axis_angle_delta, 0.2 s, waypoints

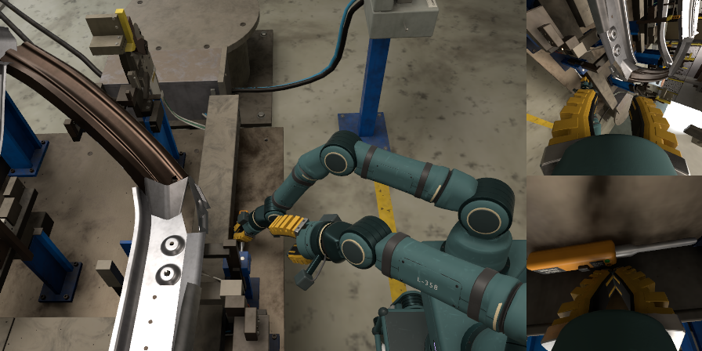R 702 -363 53, 66 0 -75, 0 100 0, 0. L 528 -12 625, 67 -39 -63, 49 -41 77, 45. Camera 513 449 1434, 6 -61 -79, -100 -2 -6

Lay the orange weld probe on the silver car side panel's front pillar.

right position: 0.0 0.0 -0.5; gripper: 0.0
left gripper: 4.3
